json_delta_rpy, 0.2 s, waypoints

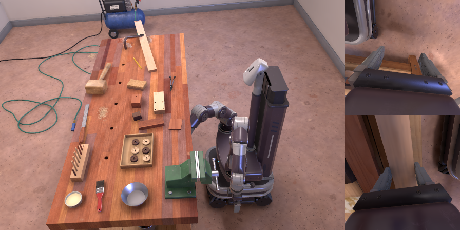R 426 46 53, 7 -16 -98, -100 -2 -7, 62. L 102 416 203, 0 -1 -100, 0 100 -1, 94. Camera 339 1318 1752, 5 -72 -69, -100 1 -8

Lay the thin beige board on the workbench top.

{"right": {"position": {"x": -125.6, "y": -32.9, "z": 55.3}, "rotation": {"roll": -0.5, "pitch": 0.1, "yaw": -0.3}, "grip": 0.55}, "left": {"position": {"x": -0.5, "y": -0.1, "z": 0.2}, "rotation": {"roll": 0.6, "pitch": -0.1, "yaw": 0.0}}}
